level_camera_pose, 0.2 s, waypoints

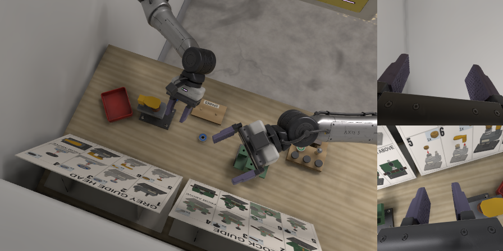R -40 1050 389, -38 61 -69, -88 0 48, 38. L 83 821 197, -92 9 -39, 39 0 -92, 94. Camera 1237, 0 95 32, 100 0 0
R490762347462561431412500548038 L521705299408509461539500408094

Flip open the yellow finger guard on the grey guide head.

R490763347 L519703302405496468532468411094
